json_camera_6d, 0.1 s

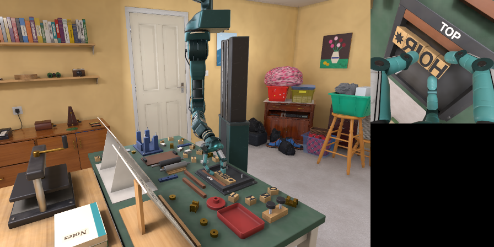R 157 219 1048, 24 96 -14, -43 23 87, 49, tips 0 -34 152, 28 16 152, -29 17 152. Base. Camera 526, -3 -97 -26
{"arm": {"position": [0.157, 0.219, 1.048], "rotation": [-0.870, 0.147, -0.470, -0.431, 0.233, 0.872], "gripper": 0.049, "thumb": [0.000, -0.034, 0.152], "index": [0.028, 0.016, 0.152], "middle": [-0.029, 0.017, 0.152]}, "base": [0.000, 0.000, 0.000]}

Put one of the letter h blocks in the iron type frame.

{"arm": {"position": [0.155, 0.203, 1.044], "rotation": [-0.873, 0.146, -0.466, -0.428, 0.232, 0.874], "gripper": 0.051, "thumb": [0.000, -0.034, 0.152], "index": [0.029, 0.017, 0.152], "middle": [-0.029, 0.017, 0.152]}, "base": [0.000, 0.000, 0.000]}
